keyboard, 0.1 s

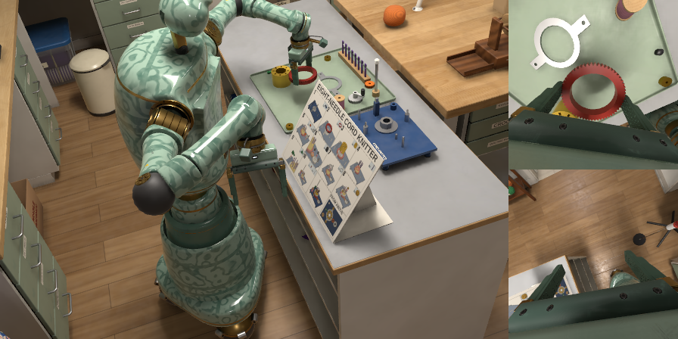R -104 958 941, 4 91 -42, -99 -1 -13, 110. L 41 1135 1729, 0 100 0, -49 0 -87, 103. Base. Camera 1241, -8 68 73, 99 12 0

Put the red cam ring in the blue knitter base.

L> d3 r2 s10 e1 x8
